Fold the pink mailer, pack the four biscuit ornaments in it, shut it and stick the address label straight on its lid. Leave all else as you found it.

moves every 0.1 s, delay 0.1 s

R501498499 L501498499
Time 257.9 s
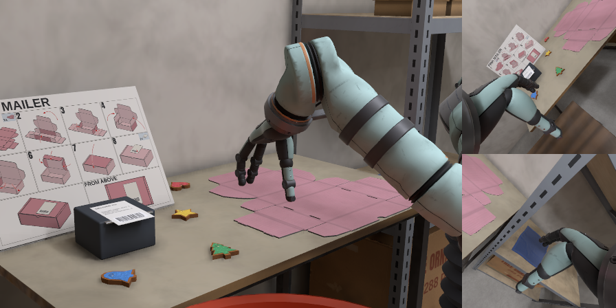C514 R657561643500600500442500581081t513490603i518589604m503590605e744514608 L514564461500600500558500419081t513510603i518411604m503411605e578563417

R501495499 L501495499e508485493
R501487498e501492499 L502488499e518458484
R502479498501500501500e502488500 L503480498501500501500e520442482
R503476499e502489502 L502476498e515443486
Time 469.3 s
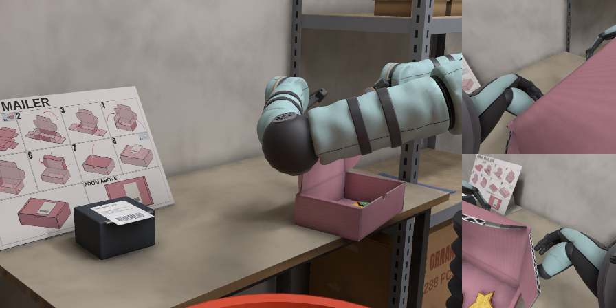C514 R566581610469585457421502561028t513521603i518560604m503563604e671531622 L535581579544585530560497420015t514471602i517445604m503441604e524551473

R498499499498507498500t500509498m500495499 L501499502497493498500t500500501i500503500m500504500
R498499499498507497500t499494503i500503502m500498501 L500499502497493499500i501503500m500505500
R498499499498506497500t499492504i501503503m500498502 L500499502498494499500t499500502i501502501
R498499500498503497500t499495503i501501502m500498501 L501499502497497498500t500498500i500503500m500504500
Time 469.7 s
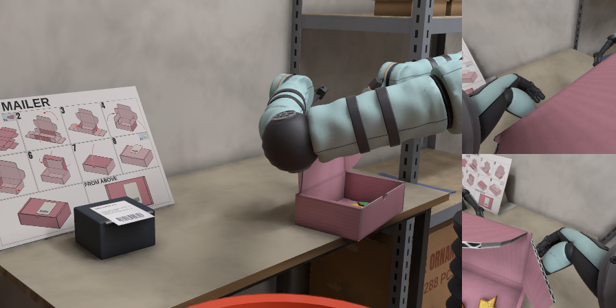C514 R564581610468584457428507569008t514533601i517552603m503556604e669531622 L535581581543584531568492427018t513475604i517446605m503443605e524551475

R499499501498501497500t500501501i500497500m500496500 L500499502497499497500t500496500i500504500m500505500
R499499501497500497500t500504500i500495500m500495500 L500498502497500497500t500496500i500504500
R498498500497500497500t500504500i500496500 L500498502497500497500t500496500i500504500m500505500
R498498500497500497500t500504500i500496500m500495500 L499499502497500497500t500496500i500504500m500505500
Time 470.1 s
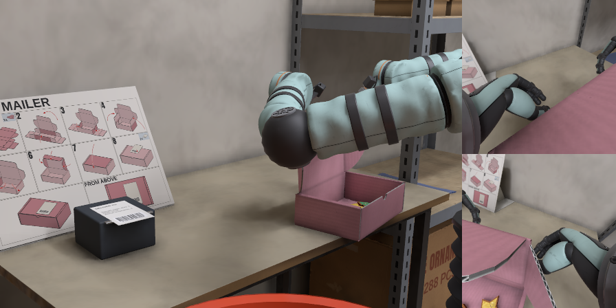C514 R563581610470584455430514571011t513529604i518552605m503552605e666530621 L534581582546584529569486429010t513472604i518450605m503448605e524550478

R499499501497500498500t500503500i500495500m500495500 L499498502497500498500t500495500i500505500m500505500
R500499500t500504500m500495500 L501498501498500499500i500505500m500505500
R501498499500500499500t500504500i500495500m500495500 Lt500495500i500505500m500505500
R501498499t500504500i500495500m500495500 L501498499t500497499i500502499m500501500
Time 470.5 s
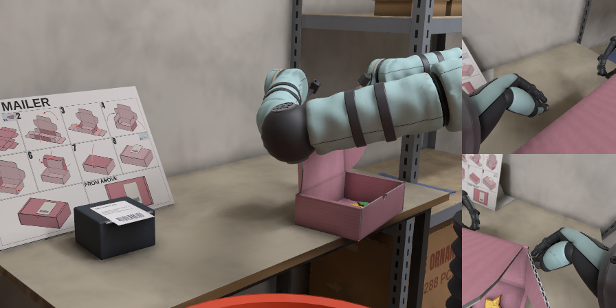C514 R562581611473583451431519570002t513532604i518547605m503547605e664530621 L534581583549583526569481430001t513468605i518454605m503453605e524549480

Rt500503499i500497499m500498499 Lt501489496i499507497m500503498
Rt501511496i499492497m500496498 Lt502482492i498512495m500506497
Rt502518492i498486494m501494497 Lt501490497i499508498m500503499
Rt501512496i499493497m501497499 Lt501498499i501503499m500500501
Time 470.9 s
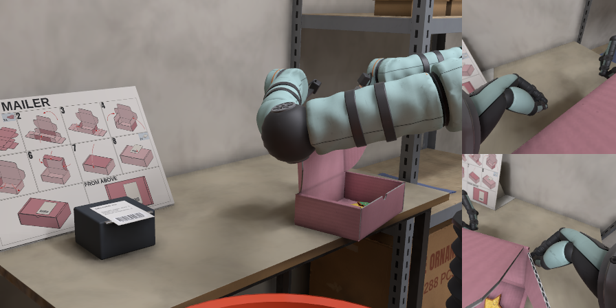C514 R562581611474583452431519570000t512535604i518542605m503542604e664529621 L534581583549583525569481430000t512463603i517457605m503458604e524548480

Rt501504499i501500500m500500501
R501498499501500501500 L502498499501500501500m501501500
R504498496505500505500t501503499 L504498496505500504500t501496499
R508498493508500508500m500499499 L506497493509500508500
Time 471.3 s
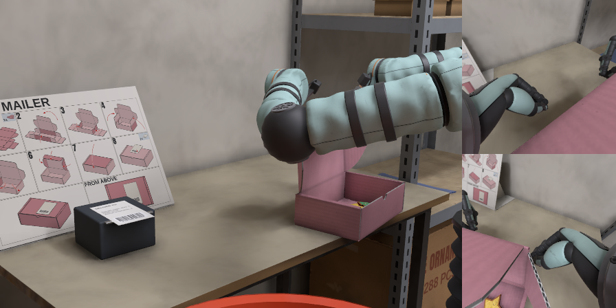C514 R562581611473584452431518570000t512536604i518543606m504542605e664529621 L534581583549584526569482430000t512465604i518459605m503458605e524549480

R509498491510500510500 L509497491510500510500
R509498491511500511500 L510499491510500510500
R509499492510500510500 L509501492510500510500
R508501492510500510500 L508503493511500510500t501496498
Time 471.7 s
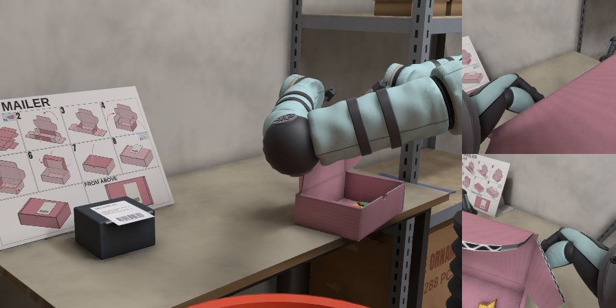C514 R565581608461585465430498571000t512536604i518543606m503542605e671533622 L537580579537585538570501429000t512466604i518459605m504458605e524552473

R507502492510500511500e512521498 L509505493512500511500
R507502493510500511500 L509505494512500511500t500496498
R508503493510500510500 L509503494511500510500i501500500
R508504492510500510500 L508506493512500510500
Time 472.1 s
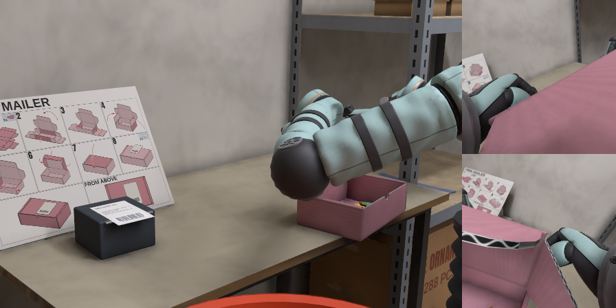C514 R568582605448582478432476569000t512536604i518543606m503542605e677542621 L539581577524583551568523430000t512466604i518459605m504459605e527560466

R506504492511500511500 L507507494513500511500i500499500e516526485
R506504493511500511500 L507505493512500511500
R507505492510500511500 L508505493512500510500
R507506493510500511500 L508506494512499511500
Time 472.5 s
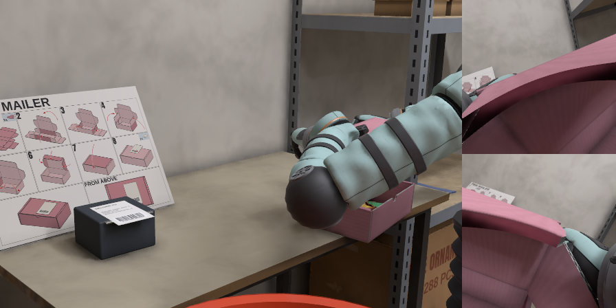C514 R570583603435576490437455563000t512536604i518543606m503542605e683554618 L542583574512576564562544435000t512466604i518459605m504459605e533569459

R506507493511500511500e509527487 L507507494512499511500
R504508492510501510500 L506510495512500511500
R501509494507501507500 L502512499510499508500t500497499
hold
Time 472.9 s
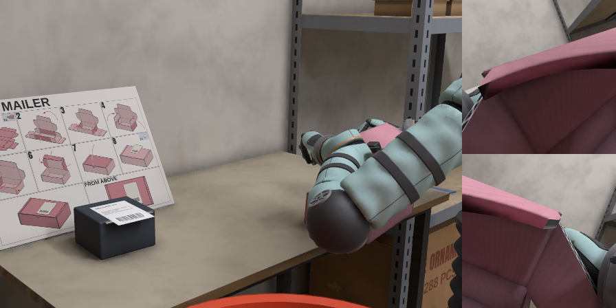C514 R574584601425567499444438555000t512536604i518543606m503542605e688562614 L545582571501569572553561441000t512466604i518459605m504459605e539576454

L502512506508499498500
hold
L504511504
hold
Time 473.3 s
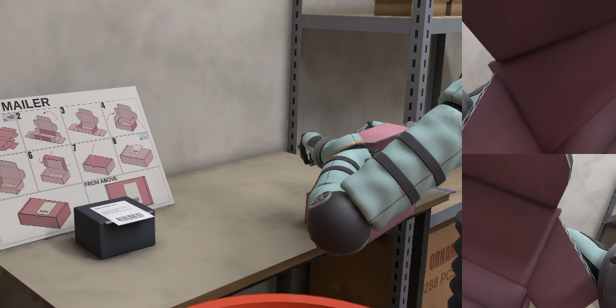C514 R574585601425566499443437553000t511537604i518543606m503542605e689562614 L544583571497569572550563441000t512466604i518459605m504459605e539576454

R496505495
hold
R498500501499504500500 L498505502505499494500
R502493509495504496500 L490498498501499490500
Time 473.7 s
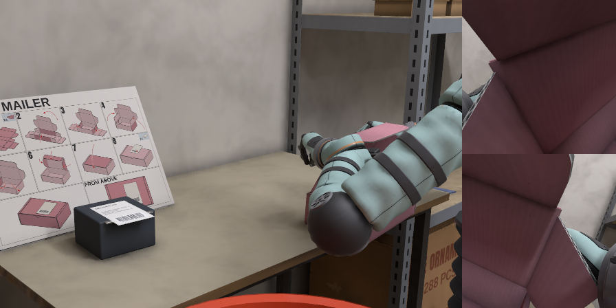C514 R574585601425566499444437553000t511537604i518543606m503542605e689563614 L544583571498569572551563441000t512466604i518459605m504459605e539576453

R506487516494503494500 L482488494499498492500
R510486519492501492500 L480485491496498493500e482469494
R510487519490501491500 L483487492492499491500i501499500e480463497
R507489517490501490500 L484489494490500490500e481463501
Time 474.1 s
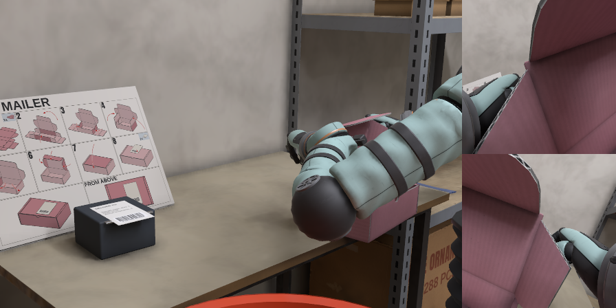C514 R576581607432573493439449561000t512536604i518543606m503542605e691553618 L537581568508574567560550438000t512466604i518459605m504459605e533567452

R504491516489500489500 L484490497490500490500e482463505
R501491516489500488500 L484491499489500490500i500499500
R500490515489500489500 L485490500488500490500
R500490513489500489500 L486490500489500490500
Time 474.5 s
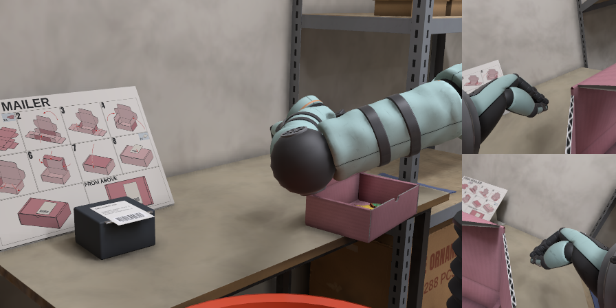C514 R578578614445581480433471568000t512536604i518543606m503542605e690536622 L531578567521581555567529432000t512466604i519459605m504459605e525550453

R500492508493500492500 L492492500493500493500
R501495503 L498495499497500497500
hold
hold
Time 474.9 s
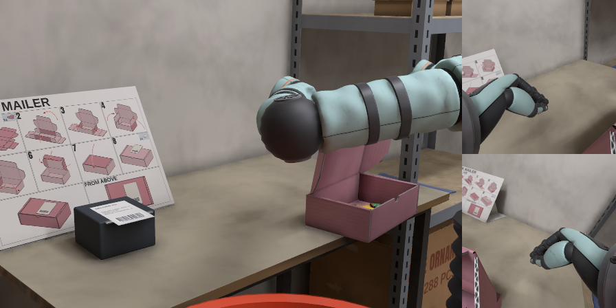C514 R578575618454584471430486570000t512536604i518543606m503542605e687526623 L527575567530584546569514429000t512466604i518459605m504459605e522541456

R520501488e516497499 L499500499500501502500
R538503478500499500500 L497501499499501504500t500498499i500498500m500499500
R536503479503493500500 L498501498499501504500t500503500i501492502m500495501
R527503483507487500500 L498501498500502504500t500503500i501493501m500496500
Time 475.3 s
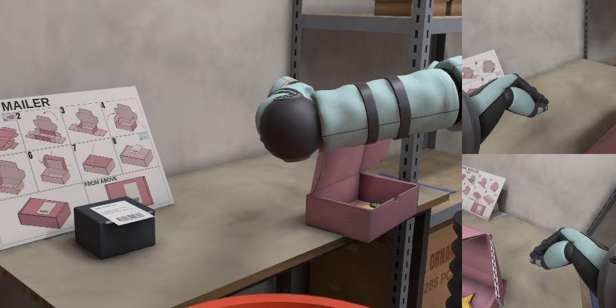C514 R586576613454584472430485570000t512536604i518543606m503542605e694525622 L526576567528585545568516428000t512466604i518459605m504458605e522541456

R518503487508484500500t501501499i500499499m500501500 L497502498500502504500t500509500i501489501m500491500
R513503489508483499500t501498500i500501500m500502500 L496502498499502504500t500503500i500494500m500497500
R511502490509483499500t500493500i500506500m500506500 L496502498499502504500t500507500i500490499m500493500
R512502490508484500500t500496500i500504500m500504500 L497501498500502504500t501502500i499496499m500497500
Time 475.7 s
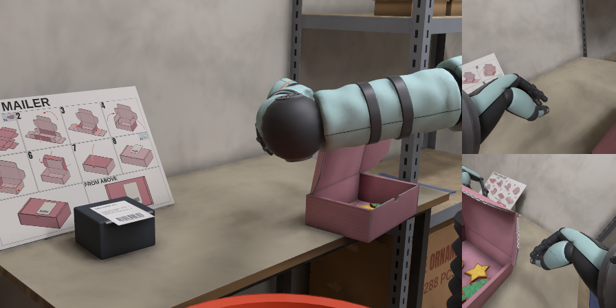C514 R595578607460588472417478551000t512535604i518544606m503543605e702522621 L524577566524587543565519426008t511472604i519451606m504451605e522541455

R512503489508484500500t500494501i499506500m500506501 L497501498500502504500t501507500i499492500m500492500
R512503489509483500500t501497501i499503500 L497501498500502504500t501503500i499497500m500497500
R511504489509483500500t501495500i500504500m500505500 L497501498500502504500t500507500i500493500m500492500
R510504488508484500500t500498500i500502500m500502500 L497501497499502504500t500503501i500498500m500497500
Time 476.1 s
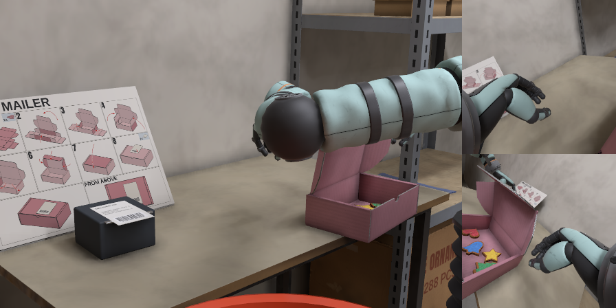C514 R600580603467591476407473525007t512529605i518549606m503549606e703517620 L522578565520588542561523424020t512477604i518444606m504445605e522541455

R510504488508484499500t500496500i500504500m500503500 L497501497499502504500t500507501i500494500m500493500
R510505487508484499500t500498500i500502500 L497501498500502504500t501502500i500498499m500498500
R508505486509483500500t500496500i500504500m500504500 L497501498500502504500t501507500i500493500m500493500
R506506486509483500500t500498500i500502500m500502500 L497501498500502504500t500501500i500498500m500499500
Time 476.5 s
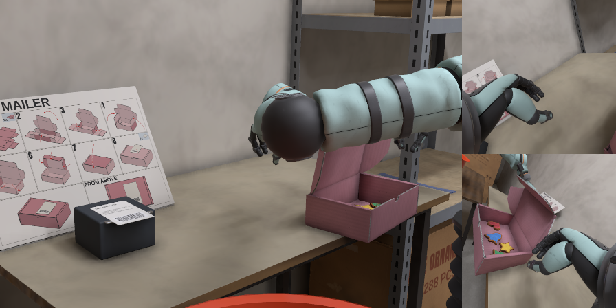C514 R605582599472594480404471498015t513526605i518553605m503553605e700509619 L520579565516590541557526422032t512483605i518439605m504439605e522541454

R504507487508484499500t500496500i500503500m500503500 L497501498500502504500t500506500i500494500m500494500
R501508487509484499500t500498500 L497501498499501504500t500505500i500495500m500495500
R497508487509484499500t500496500i500503500m500504500 Lt500505500
R495508488508484499500t500498500m500502500
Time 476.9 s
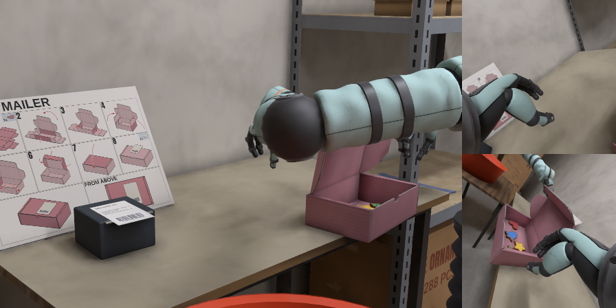C514 R607586593477596487408474469021t512522605i518556605m503556605e692503619 L518580564511591540554528420043t513488605i518433605m504433605e522541454

R493508489509483500500t500497500i500504500m500503500
R492508490509483500500i500502500
R491508491509484500500t500497500i500502500m500502500
R490507490509484500500
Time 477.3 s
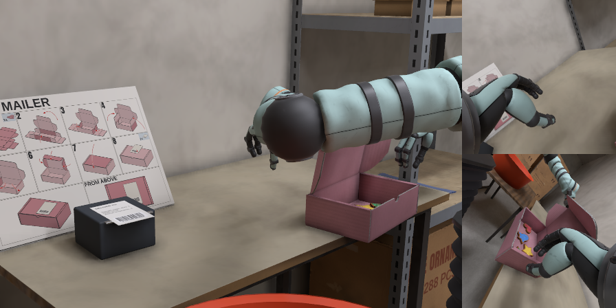C514 R603590589480598494420480444027t512520604i518560605m503560606e679499619 L518580564511591540553528420047t513490605i518431605m504431605e522541454

R490507490508484500500i500501500
R491507492508485500500
R496503495505491500500
R500500498
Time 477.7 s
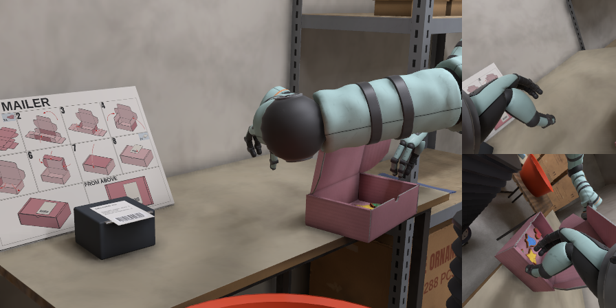C514 R599594586480598502436489424030t512518604i518561606m503561606e665497616 L518580564511591540553528420047t513491605i518431605m504431605e522541454

hold
hold
hold
hold
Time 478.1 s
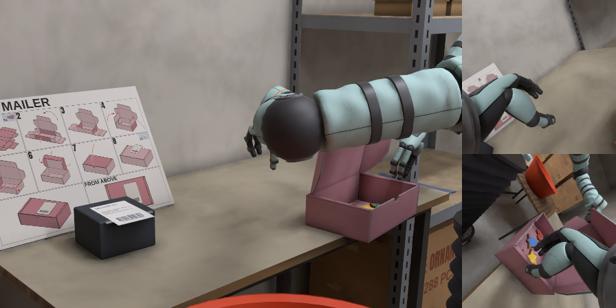C514 R598594585480598503438490422030t512518604i518561606m503561606e664497615 L518580564511591540553528420047t513491605i518431605m504431605e522541454

R500510499t501501500i500499500m500499500
R501522499
R501526499500501500500t501506499i500496499m500498499
R501523499t500502500i500499500m500499500
